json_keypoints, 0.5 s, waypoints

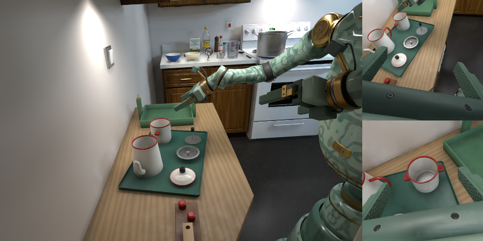R 540 -424 1001, 77 -32 -55, -37 -93 2, 110. L 339 -7 1139, 27 -82 -50, -93 -8 -36, 110. Base. Camera 637 428 1350, -10 -89 -45, -99 13 -5
{"right": {"points": [447.5, -386.1, 1066.6, 564.5, -364.1, 999.9, 516.3, -484.8, 1002.2]}, "left": {"points": [306.8, 91.4, 1199.8, 278.2, -12.7, 1116.3, 399.2, -1.9, 1162.6]}, "base": [0.0, 0.0, 0.000]}

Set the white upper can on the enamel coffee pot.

{"right": {"points": [514.3, -414.0, 991.0, 630.9, -384.6, 926.4, 589.4, -507.8, 926.3]}, "left": {"points": [306.6, 91.4, 1199.8, 278.0, -12.7, 1116.4, 399.0, -1.9, 1162.7]}}
